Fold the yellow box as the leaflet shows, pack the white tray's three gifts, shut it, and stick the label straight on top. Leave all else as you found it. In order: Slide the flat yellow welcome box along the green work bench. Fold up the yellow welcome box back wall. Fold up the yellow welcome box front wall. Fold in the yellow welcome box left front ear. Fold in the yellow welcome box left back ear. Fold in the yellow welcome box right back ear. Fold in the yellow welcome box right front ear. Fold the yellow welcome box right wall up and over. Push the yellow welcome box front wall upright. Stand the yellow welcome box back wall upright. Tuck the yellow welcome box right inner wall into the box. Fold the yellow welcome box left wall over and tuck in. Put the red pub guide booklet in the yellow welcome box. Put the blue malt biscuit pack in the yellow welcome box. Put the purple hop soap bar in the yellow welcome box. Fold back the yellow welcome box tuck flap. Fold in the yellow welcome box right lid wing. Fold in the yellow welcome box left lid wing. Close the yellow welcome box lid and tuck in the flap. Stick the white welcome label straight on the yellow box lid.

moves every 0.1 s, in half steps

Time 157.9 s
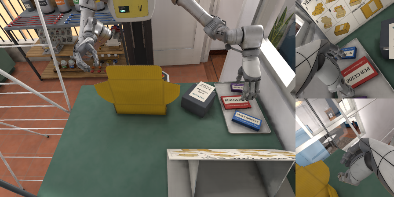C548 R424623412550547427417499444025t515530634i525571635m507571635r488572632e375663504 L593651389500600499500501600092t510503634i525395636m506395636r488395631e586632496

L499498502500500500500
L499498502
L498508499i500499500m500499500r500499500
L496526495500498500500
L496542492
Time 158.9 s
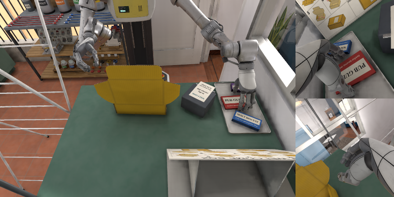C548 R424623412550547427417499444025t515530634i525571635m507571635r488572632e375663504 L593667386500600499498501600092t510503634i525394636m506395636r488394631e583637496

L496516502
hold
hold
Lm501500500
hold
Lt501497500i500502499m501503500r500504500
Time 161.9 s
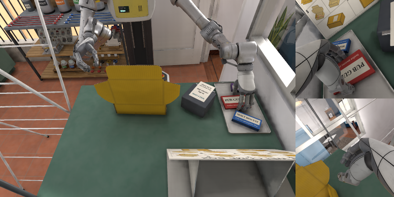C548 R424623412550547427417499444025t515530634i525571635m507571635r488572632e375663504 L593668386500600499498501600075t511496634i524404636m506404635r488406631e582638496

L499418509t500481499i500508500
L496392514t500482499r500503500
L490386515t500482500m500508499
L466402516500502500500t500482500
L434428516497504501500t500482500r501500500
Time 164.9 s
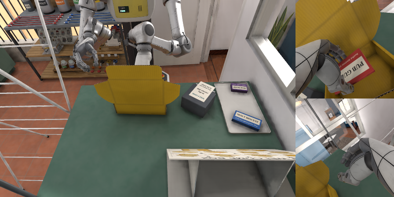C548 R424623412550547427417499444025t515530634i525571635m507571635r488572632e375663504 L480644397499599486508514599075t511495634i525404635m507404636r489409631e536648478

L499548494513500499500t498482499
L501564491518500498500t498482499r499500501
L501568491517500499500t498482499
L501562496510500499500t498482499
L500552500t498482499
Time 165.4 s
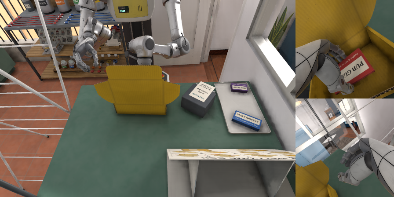C548 R424623412550547427417499444025t515530634i525571635m507571635r488572632e375663504 L480660395500600499508501600075t511495634i525404635m507404636r489409632e534650480

L499544502t498482499
L500534500t498482499
L502524501t498482499
L501512503t498482499
Lt498484499m499508499r500503499
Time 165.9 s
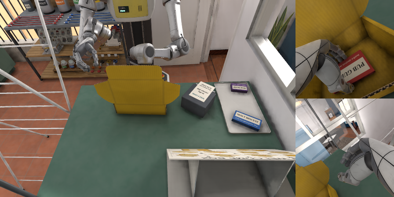C548 R424623412550547427417499444025t515530634i525571635m507571635r488572632e375663504 L479667395500600498508502600072t511494634i525405635m507405635r488408632e534653483

Lt498491500i500504501m500506500r500502499
Lt498493500i500503501m500505500
Lt498492500i500503500
Lt499496500i500502500m500502500r500501500
L502502501t500499500i500500499m500501500r500500501e504492493
L502498501t500499500i500499500m500499500r500499500
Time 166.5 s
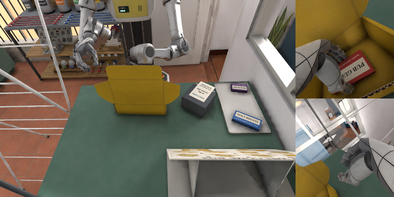C548 R424623412550547427417499444025t515530634i525571635m507571635r488572632e375663504 L479667395499600498508502600075t511495634i525405635m506404635r488409631e535653483

Lt500501500
L501486503i500499500m500499500r500498500
L501464503t500501500i500499500m500499500r500498500
L501444506t499504500i500495500m500495500r500493500
L502434508494500501500t499507500i500492500m500492500r500488500
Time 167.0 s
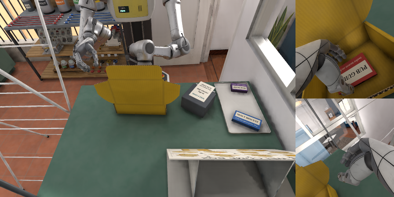C548 R424623412550547427417499444025t515530634i525571635m507571635r488572632e375663504 L479661395499600498508502600080t511498634i525401635m507402635r488405631e534651480

L506422509487500501500t499506500i500493500m500493500r500489500
L512406511484500502500m500496500
L537410510488502499500
L570434506492504497500
L596460504496506495500
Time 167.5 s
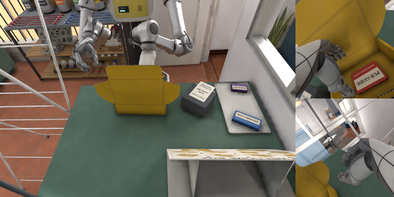C548 R423623412550547427418499443025t515530634i525571635m507571635r488572632e375663504 L487641397500599488510512599093t510504634i525394635m507395635r488394631e540646478

L610476504498506496500e579490514
L613484503498506496500e582490521
L611486502498506496500
L611488499501504496500
L610490494501504496500
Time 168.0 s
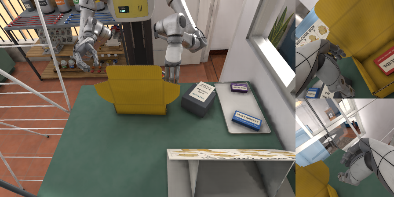C548 R424623412550547427418499443025t515530634i525571635m507571635r488572632e375663504 L517636397503599486516514598093t510504634i525394635m507395635r488394631e561644484

L608492485500508493500
L606492474499516487500
L603496465500522486500
L598498457499522483500
L596500453499522483500
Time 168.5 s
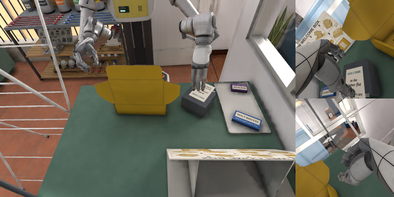C548 R424623412550547427417499444025t515530634i525571635m507571635r488572632e375663504 L545635390511598485532510594093t510504634i525394635m507395635r488394631e576635488

L595500451499522483500
L595502451499522483500
L594506449499524483500
L590512447500520486500
L583524447501514488500
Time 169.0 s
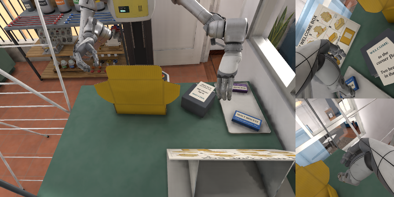C548 R424623412550547427417499444025t515530634i525571635m507571635r488572632e375663504 L571637376522596484551503586093t510504634i525394635m507395635r488394631e582622485

L573540448498508492500
L566552448
L554554452
L545550458
L529534471
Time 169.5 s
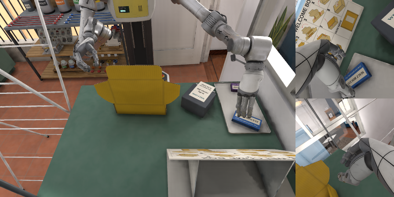C548 R424623412550547427417499444025t515530634i525571635m507571635r488572632e375663504 L588649364524596483555501584093t510504634i525394635m507395635r488394631e576614476

L509516489
hold
hold
L496496502
L497506501t501496500i500504500m500504500r500503500
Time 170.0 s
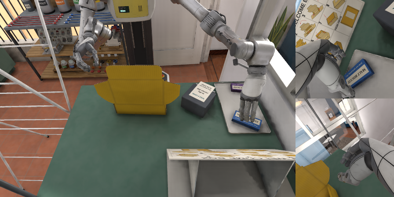C548 R424623412550547427417499444025t515530634i525571635m507571635r488572632e375663504 L591653361525595482554502584093t510504634i525394635m507395635r488394631e574613474

L498520499502502501500t501494500i500506500m500505500r500507500
L498534499502502504500i500506500m500505500r500505500
L498542496502500504500t501494500i500506500m500505500r500505500
L498542499t500498500i500501500m500501500r500504500
L498534503502500501500t500493500i499504500m500502500
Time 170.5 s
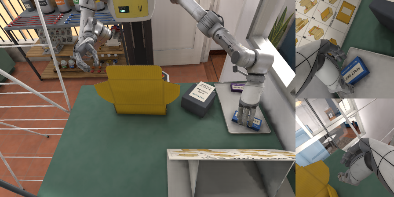C548 R424623412550547427417499444025t515530634i525571635m507571635r488572632e375663504 L591662360522596484555501584077t511496634i525403635m506402635r488402631e569613470

L498526503t500498500i500502500r500501500
L498522503t500496500i500503500r500501500
L497514505t500501500i500499500m500502500
L496504507i500499500
hold
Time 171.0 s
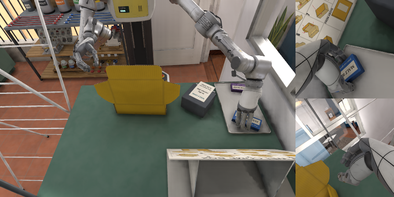C548 R424623412550547427417499444025t515530634i525571635m507571635r488572632e375663504 L591668360522596484555501583072t511493634i525405635m506404635r488404631e566612469

hold
hold
Lt501496500i500504500m500503500r500503500
Lt501495500i500506500m500505500r500505500
Lt501495500m500505500r500505500
Lt501495500i501506500m500505500r500505500
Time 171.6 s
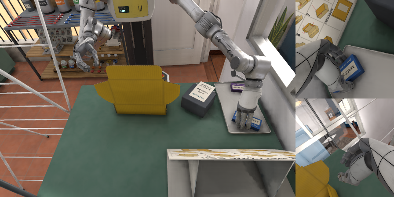C548 R424623412550547427417499444025t515530634i525571635m507571635r488572632e375663504 L591668359522596484555502584064t512489634i524408635m506409635r489409631e566612469

Lt501495500i501506500m500505500r500505500
Lm500505500r500505500
Lt501496500i500505500m500505500r500505500
Lt501496500i500505500m500505500r500505500
Lt500501500i500505500m501500500r500505500
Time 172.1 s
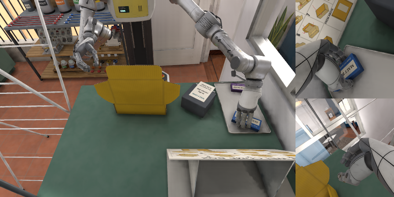C548 R424623412550547427417499444025t515530634i525571635m507571635r488572632e375663504 L591667359522596484555502584054t513484634i525413635m506415635r489417631e566612469

Li500505500m500499500r500505500
Li500505500r500500499
Lr500499500
Li500505500
hold
Lt500498500i500501500m500501500
Lt501491500i500503500m500502500r500501500
Lt501484498i500507499m500504499r500502500
Lt501482498i500510499m500505499r500503499
Lt501484498
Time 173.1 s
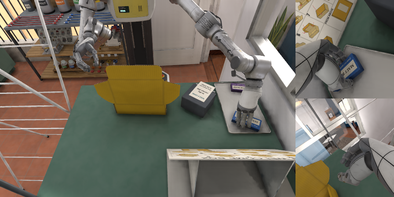C548 R424623412550547427417499444025t515530634i525571635m507571635r488572632e375663504 L591667359522596484555502584050t513482634i525416635m506416635r489419631e566612469

Lt501483498i499512499m500506499
Lt501483497i499512498r500502500
Lt501483497m500506499
Lt501483497
Lt500483497
L498494506t500483497
L498484506t500483497
L499456509t500483497
L498420513t500483497
